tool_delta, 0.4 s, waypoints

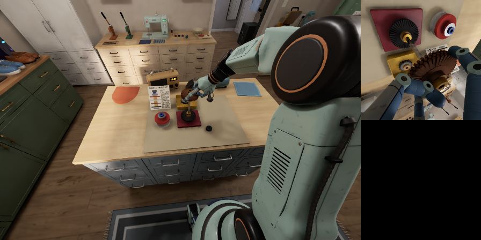R 79 442 525, -46 86 22, -78 -51 36, 84, tips 0 27 98, 55 28 149, -55 26 149. Base. Head -6 51. Camera 667, 0 78 63, 100 0 0

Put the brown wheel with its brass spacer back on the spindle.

R500495507501500500485t500500500i484497501m517497500 B500500500
